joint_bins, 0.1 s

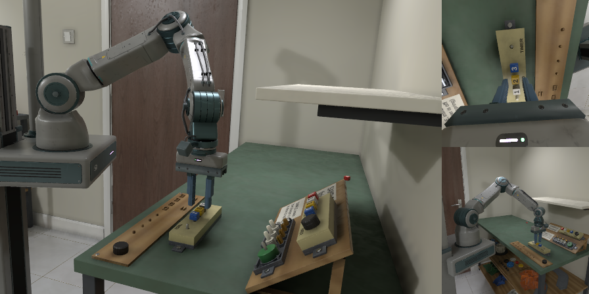R joints -7 57 -59 107 61 55 31, 471 -276 867, 0 0 -100, -93 37 0, 31. Torso joints 535. Base. Camera 451 -1056 1164, 8 98 -20, 100 -7 6

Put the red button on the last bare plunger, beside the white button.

126 125 125 127 124 131 131 71 128 128 128 128
